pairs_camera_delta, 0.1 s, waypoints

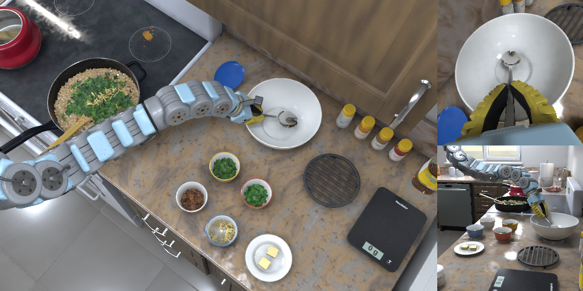R 130 -97 1427, 62 15 77, 20 92 -34, 2. Base. Camera 1375, -1 -38 -92

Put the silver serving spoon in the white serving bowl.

position x=+1 y=+1 z=+8 rotation rx=+1.1 ry=-0.4 rz=+0.9 grip=-2 | base forward=+0 left=+0 turn_left=+0.0
